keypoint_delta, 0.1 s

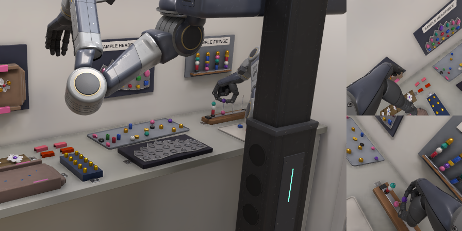R 234 544 1855, -4 100 2, -87 -5 49, 5, tips 18 32 106, 18 60 108, 7 44 64, -10 42 57, -22 41 53. L -285 285 1377, 0 100 0, 57 0 -82, 96, tips 15 12 123, 21 -106 124, 4 -106 125, -13 -107 122, -28 -104 102. Base. Camera 1434, 2 31 95, 100 -6 0

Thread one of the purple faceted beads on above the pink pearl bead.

R500523500495500502504501497t500502499i501496498m500500500r500499500l500500500 L500500500500500500500500500
